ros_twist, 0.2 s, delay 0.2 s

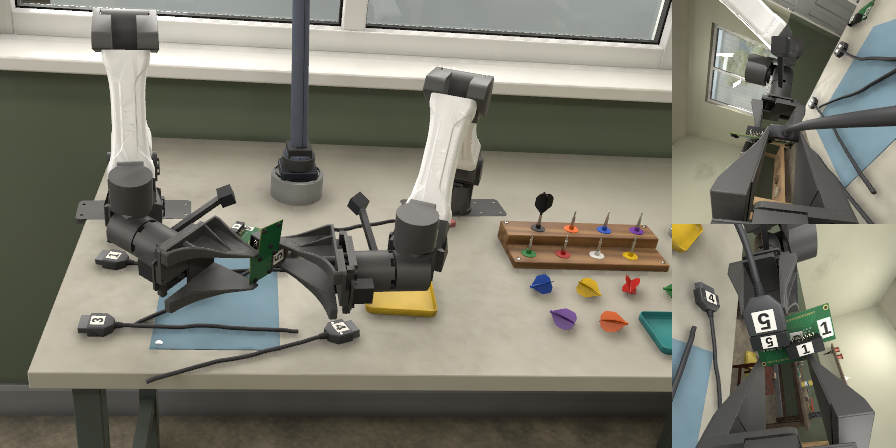R 458 -125 927, 68 73 -9, 15 -1 99, 54. L 418 -74 926, -5 -100 -3, -16 4 -99, 36. Camera 1352 -203 1500, -86 18 -49, 16 98 8

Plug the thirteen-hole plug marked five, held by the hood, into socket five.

right_twist: {linear: {x: 0.000, y: -0.006, z: 0.000}, angular: {x: 0.00, y: 0.00, z: 0.00}}
right_gripper: {position: 0.044}
left_twist: {linear: {x: 0.000, y: -0.006, z: 0.000}, angular: {x: 0.00, y: 0.00, z: 0.00}}
left_gripper: {position: 0.026}
